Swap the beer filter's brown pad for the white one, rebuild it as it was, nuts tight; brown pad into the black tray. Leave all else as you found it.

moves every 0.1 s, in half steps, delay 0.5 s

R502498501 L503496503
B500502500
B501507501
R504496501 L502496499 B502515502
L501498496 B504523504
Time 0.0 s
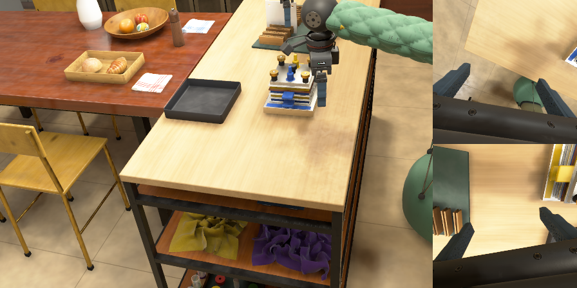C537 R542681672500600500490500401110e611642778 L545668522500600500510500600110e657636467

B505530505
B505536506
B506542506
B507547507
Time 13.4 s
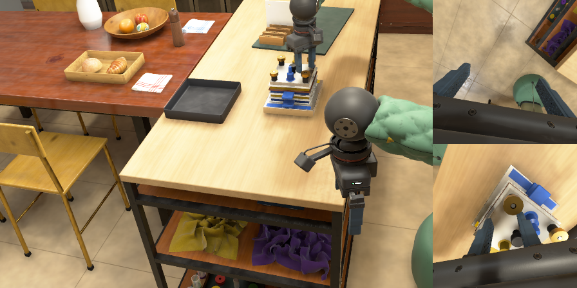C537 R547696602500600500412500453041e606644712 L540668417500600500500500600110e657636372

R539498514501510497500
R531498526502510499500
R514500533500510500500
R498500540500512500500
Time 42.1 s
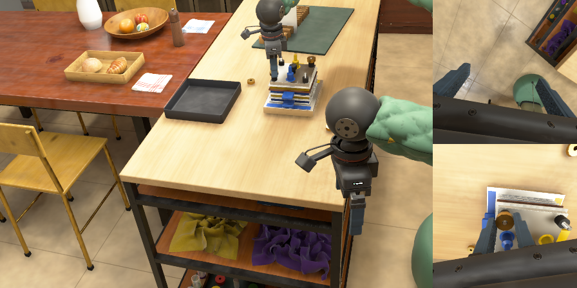C537 R523697605500600500481500598029e601639705 L540668417500600500500500600110e657637372

R503498501500456500500
hold
hold
hold
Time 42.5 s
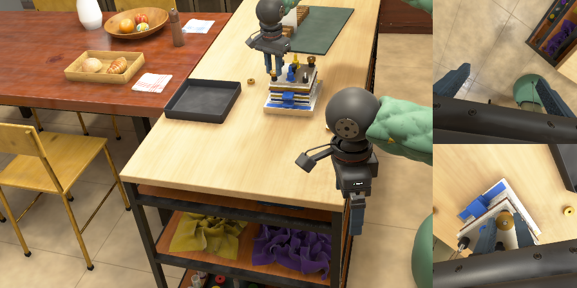C537 R523697606500600500414500551029e600642706 L540668417500600500500500600110e657636372

R503498501500500500511
hold
R503496501
hold
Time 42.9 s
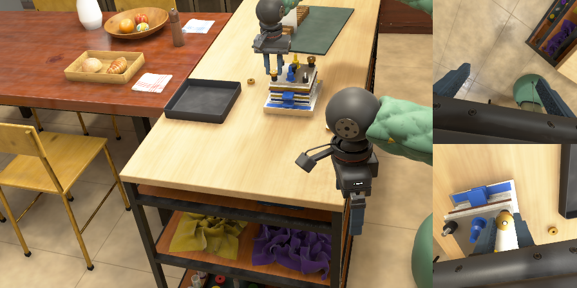C537 R523697606500600500406500533029e600644706 L540668417500600500500500600110e657636372

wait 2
R499496503500502500500
R493494505500506500500
R493494514498508501500
R501496528498510501500
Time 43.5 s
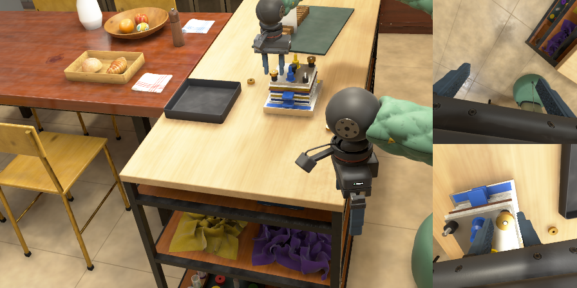C537 R523697605500600500406500533040e600644706 L540668417500600500500500600110e657636372

R500496537500510500500e508502509
R490496537500510500500e503500503
R474498531501510502500
R462498518501510502500
R462498499501510502500
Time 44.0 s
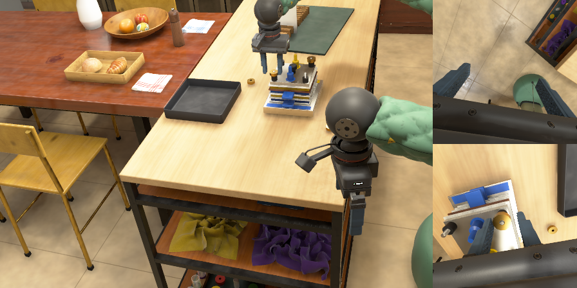C537 R521697607500600500407500537041e601644707 L540668417500600500500500600110e657636372

R470498480499512503500
R480498467499512503500
R489498463499510503500
R501498467499510503500
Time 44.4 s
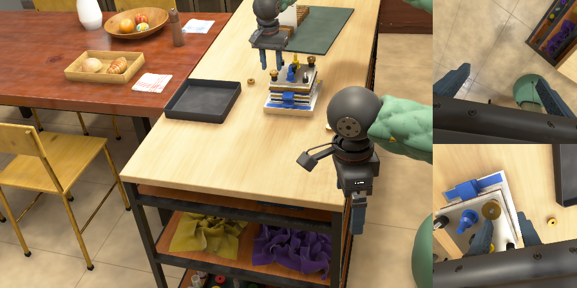C537 R519696614501600500410501543040e602644708 L540668417500600500500500600110e656636372

R515498470498510501500
R530500474497510499500
R540500487499510498500
R541500504499510498500e508498508
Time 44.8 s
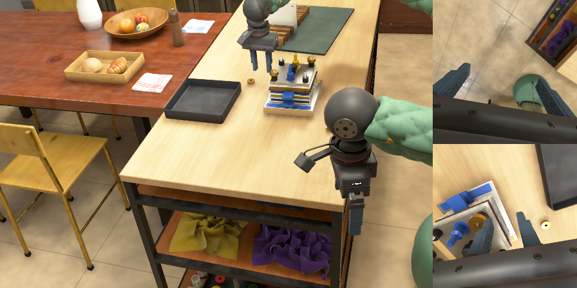C537 R512696610501600501413500550039e597643703 L540668417500600500500500600110e657637372

R537500521500508500500
R532500534502510499500
R525500537502510499500
R513498536500508500500
